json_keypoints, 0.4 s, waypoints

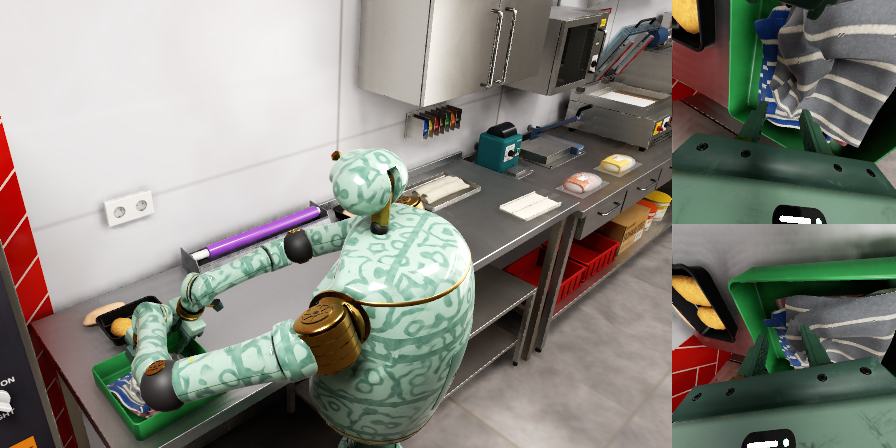R 564 35 91, 43 9 -90, -87 30 -39, 46. L 577 150 91, 38 -8 -92, -86 32 -39, 45. Base. Camera -271 948 1105, 33 -81 -48, -92 -39 3
{"right": {"points": [512.9, 24.6, 198.5, 593.1, 25.2, 103.4, 535.8, 44.8, 77.9]}, "left": {"points": [531.2, 159.9, 201.1, 549.0, 160.7, 78.0, 605.6, 139.8, 103.4]}, "base": [0.0, 0.0, 0.000]}

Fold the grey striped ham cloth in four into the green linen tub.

{"right": {"points": [501.3, 25.8, 233.6, 587.4, 24.1, 142.1, 523.0, 46.0, 111.5]}, "left": {"points": [526.8, 160.5, 237.5, 542.0, 162.8, 112.6, 606.8, 138.7, 142.9]}, "base": [-0.1, 0.0, 0.000]}
